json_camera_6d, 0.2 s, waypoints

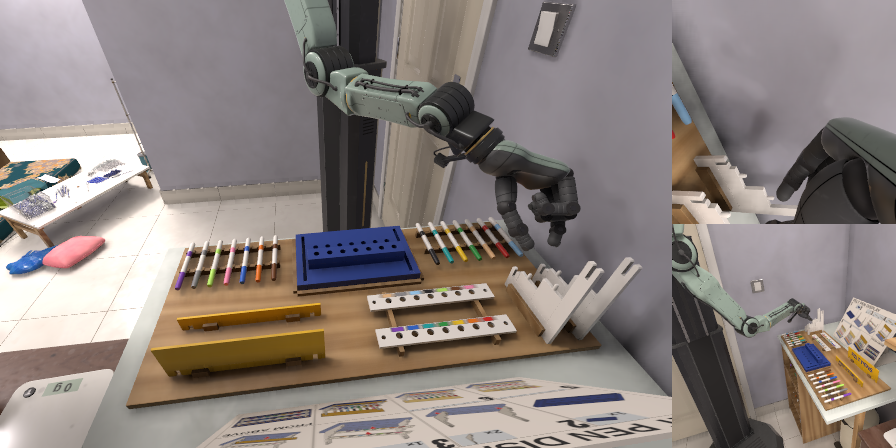R 335 23 516, 13 99 -11, 99 -13 -3, 12, tips 20 35 149, 21 78 150, 8 53 90, -13 48 79. Base. Camera 489, -1 -79 -62
{"arm": {"position": [0.335, 0.023, 0.516], "rotation": [0.044, 0.107, 0.993, 0.991, -0.132, -0.030], "gripper": 0.012, "thumb": [0.020, 0.035, 0.149], "index": [0.021, 0.078, 0.150], "middle": [0.008, 0.053, 0.090], "ring": [-0.013, 0.048, 0.079]}, "base": [0.000, 0.000, 0.000]}

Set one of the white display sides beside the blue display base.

{"arm": {"position": [0.336, 0.044, 0.515], "rotation": [0.045, 0.106, 0.993, 0.991, -0.133, -0.031], "gripper": 0.012, "thumb": [0.020, 0.034, 0.149], "index": [0.021, 0.078, 0.150], "middle": [0.009, 0.053, 0.089], "ring": [-0.013, 0.048, 0.079]}, "base": [0.000, 0.000, 0.000]}
